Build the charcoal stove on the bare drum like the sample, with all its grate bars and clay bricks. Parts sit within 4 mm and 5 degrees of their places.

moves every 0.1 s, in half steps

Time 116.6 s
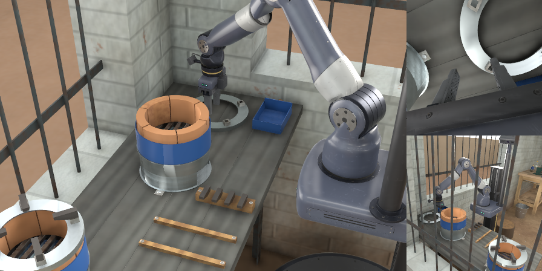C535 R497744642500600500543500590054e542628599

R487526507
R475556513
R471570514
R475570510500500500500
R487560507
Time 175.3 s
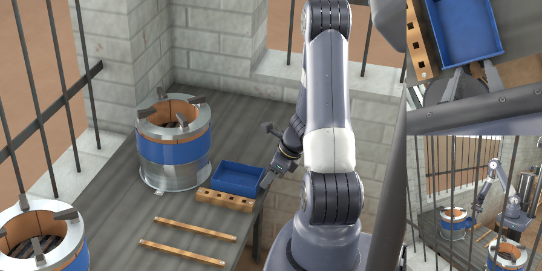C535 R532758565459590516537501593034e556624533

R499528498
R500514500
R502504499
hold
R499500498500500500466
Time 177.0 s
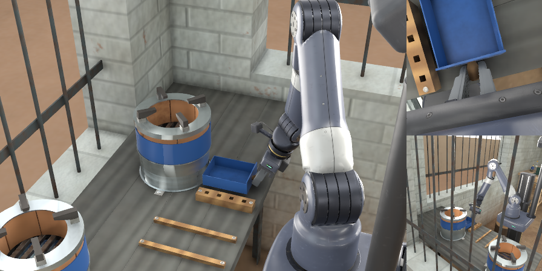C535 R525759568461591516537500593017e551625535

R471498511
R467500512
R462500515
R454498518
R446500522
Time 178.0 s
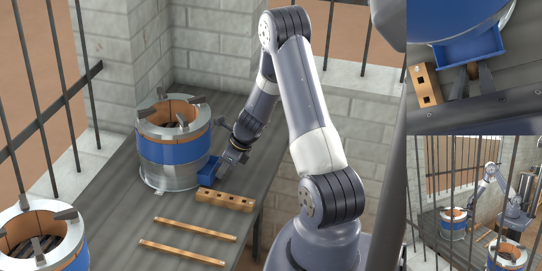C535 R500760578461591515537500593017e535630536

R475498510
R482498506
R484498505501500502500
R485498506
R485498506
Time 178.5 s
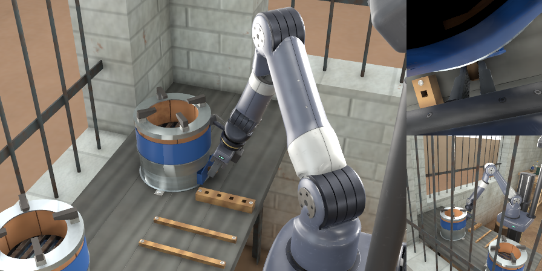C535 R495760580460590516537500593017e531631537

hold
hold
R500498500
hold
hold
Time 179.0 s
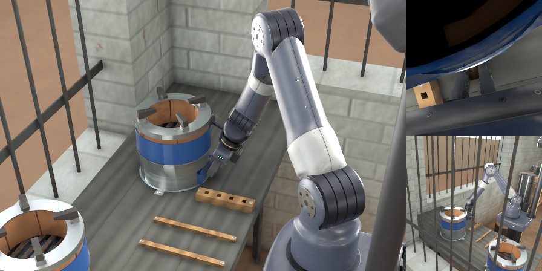C535 R494760581460590516537500593017e531631537

hold
R502498499
hold
hold
hold
R500498500500500500513
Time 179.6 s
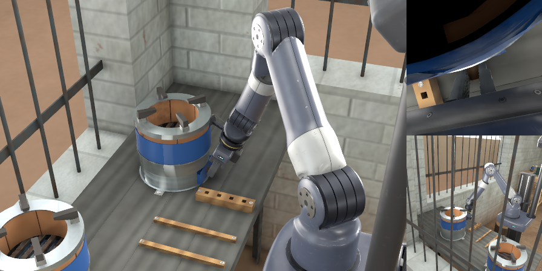C535 R495760581460590516537500593017e531631537

hold
hold
hold
hold
hold
R511488495
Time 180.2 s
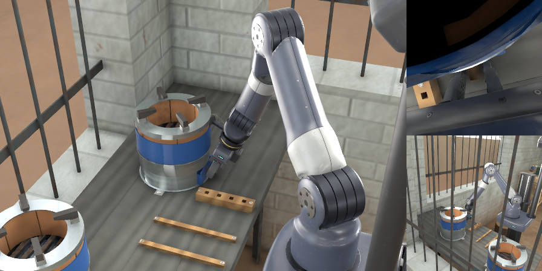C535 R495760581460590516537500593030e531631537

R525472490
R532456487
R537446486
R540430483
R538424485500500500540
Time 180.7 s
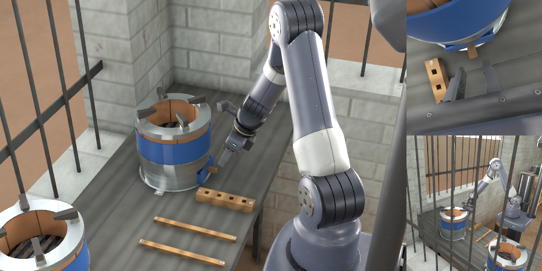C535 R504745577460590516537500593031e539621528

R531438488500500500540
R520460493500500500540
R508480497500500500535
R503494498
hold
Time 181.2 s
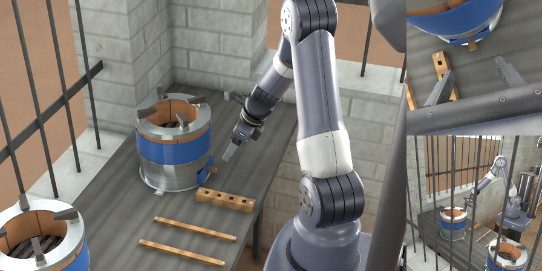C535 R508737575460590516537500593076e544615519

hold
hold
hold
hold
hold
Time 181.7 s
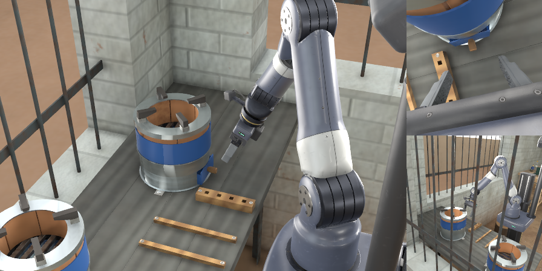C535 R508737575460590516537500593080e544615519

hold
hold
hold
hold
hold
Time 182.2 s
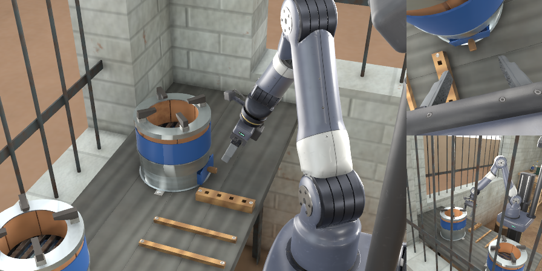C535 R508737575460590516537500593080e544615519

done
